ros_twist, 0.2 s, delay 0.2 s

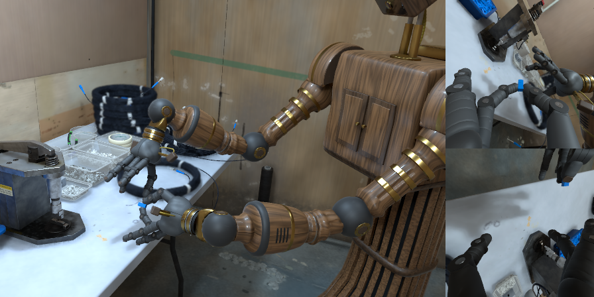R 739 -211 862, 40 31 -86, 68 53 51, 99, tips 0 -60 145, 23 103 129, 0 57 146, -23 103 129. L 742 -86 877, 46 -87 -17, -46 -40 79, 3, tips 0 13 144, 23 -86 142, 0 -8 146, -23 -86 142. Camera 965 749 1381, -42 -83 -36, -90 43 7

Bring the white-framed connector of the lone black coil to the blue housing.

right_twist: {linear: {x: -0.136, y: -0.187, z: -0.030}, angular: {x: -0.19, y: 0.23, z: -0.09}}
right_gripper: {position: 0.100}
right_thumb: {thumb_x: 0.000, thumb_y: 0.000, thumb_z: 0.000}
right_index: {index_x: 0.000, index_y: 0.000, index_z: 0.000}
right_middle: {middle_x: 0.000, middle_y: 0.000, middle_z: 0.000}
right_ring: {ring_x: 0.000, ring_y: 0.000, ring_z: 0.000}
left_twist: {linear: {x: -0.010, y: 0.005, z: -0.003}, angular: {x: 0.00, y: 0.00, z: 0.02}}
left_gripper: {position: 0.000}
left_thumb: {thumb_x: 0.000, thumb_y: 0.000, thumb_z: 0.000}
left_index: {index_x: 0.000, index_y: 0.000, index_z: 0.000}
left_middle: {middle_x: 0.000, middle_y: 0.000, middle_z: 0.000}
left_ring: {ring_x: 0.000, ring_y: 0.000, ring_z: 0.000}
